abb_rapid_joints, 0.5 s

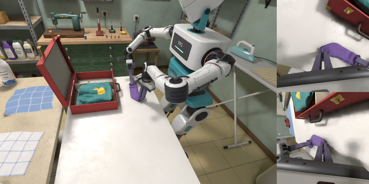R joints 53 67 -78 110 115 -46 31, 389 -139 33, 2 75 -67, -19 -65 -74, 4. L joints 85 24 -103 116 -105 72 126, 359 26 24, 7 -11 -99, 51 -85 13, 9. Torso joints 347. Base. Camera 618 729 681, -24 -74 -63, -96 26 7
T_ROB_R: MoveAbsJ [53.3,66.9,-77.6,109.8,115.3,-46.3,31.0], vmax, fine, tool0;
T_ROB_R: g_MoveTo 4.1;
T_ROB_L: MoveAbsJ [85.3,24.0,-103.0,116.0,-105.1,72.3,125.8], vmax, fine, tool0;
T_ROB_L: g_MoveTo 8.9;
Set_torso [346.8];
Set_base [0.0,0.0,0.0];

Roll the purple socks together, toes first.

T_ROB_R: MoveAbsJ [53.3,66.9,-77.5,109.7,115.4,-46.3,30.9], vmax, fine, tool0;
T_ROB_R: g_MoveTo 0.0;
T_ROB_L: MoveAbsJ [85.0,22.8,-102.9,114.6,-105.4,72.1,125.7], vmax, fine, tool0;
T_ROB_L: g_MoveTo 46.0;
